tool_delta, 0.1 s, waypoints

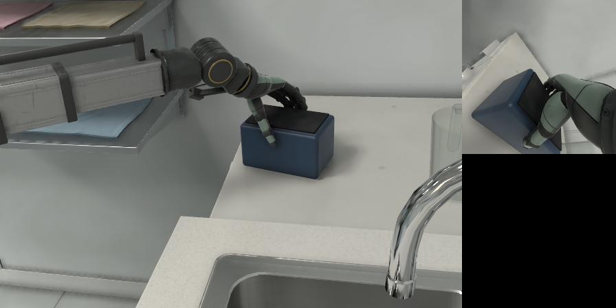R 72 502 1010, 45 89 -12, 45 -11 89, 96, tips 15 -8 123, 21 114 118, 4 112 123, -13 109 120. Camera 589, -3 49 87, 100 7 0

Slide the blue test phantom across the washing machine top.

R475416504501500500496t499528502i500484505m500483502r502493502
